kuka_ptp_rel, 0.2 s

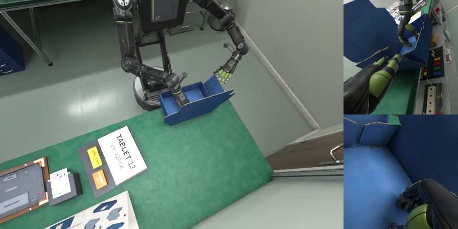R joints 40 12 -43 83 26 -72 16, 553 -30 818, -4 -1 -100, 90 44 -4, 31, tips 15 24 125, 21 70 125, 4 70 125, -12 71 122, -28 72 109. L joints 13 56 -14 95 99 -59 -57, 459 297 867, 15 -24 -96, -51 81 -29, 29, tips 56 -104 74, 27 -143 97, 5 -153 102, -18 -145 97, -40 -123 85. Torso joints 431. Base. Camera 918 -349 1740, -32 23 -92, 37 92 10

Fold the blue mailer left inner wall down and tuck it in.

R: PTP_REL {A1 0.02, A2 -0.03, A3 -0.01, A4 -0.06, A5 0.00, A6 0.01, A7 -0.01}
R: GRIP(38.4)
L: PTP_REL {A1 8.11, A2 -1.27, A3 -4.91, A4 0.60, A5 -3.60, A6 -5.08, A7 4.67}
L: GRIP(30.2)
